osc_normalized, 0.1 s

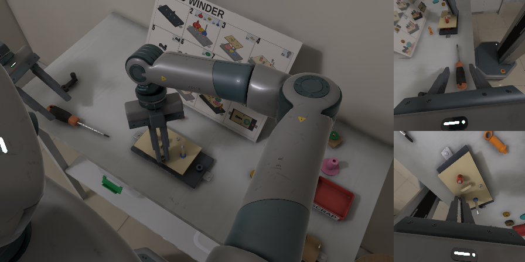R 396 85 57, -23 -26 -94, 74 -67 0, 9. L 357 414 60, 10 -69 -72, -99 -15 0, 62. Base. Camera 79 -203 850, 46 27 -85, 55 -84 3

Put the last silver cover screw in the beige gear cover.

[0.002, 0.001, 0.000, 0.013, 0.008, -0.325, 1.00, 0.000, 0.000, 0.000, 0.000, 0.000, 0.000, 0.03, 0.000, 0.000, 0.000]
